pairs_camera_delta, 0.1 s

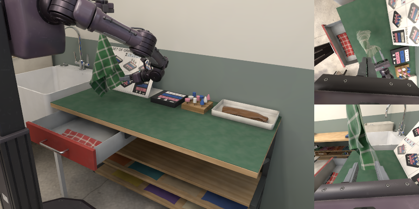R -185 -149 1427, -89 5 46, 42 -34 84, 43. L -283 -404 1336, -3 92 38, 82 -20 54, 2. Base. Camera 1404, 2 -92 -38

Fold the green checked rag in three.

R: position x=+6 y=+4 z=-19 rotation rx=-0.1 ry=+3.2 rz=+1.4 grip=-3 | L: position x=+1 y=+1 z=+0 rotation rx=+0.2 ry=-5.6 rz=-2.2 grip=-2 | base forward=+0 left=+0 turn_left=+0.0
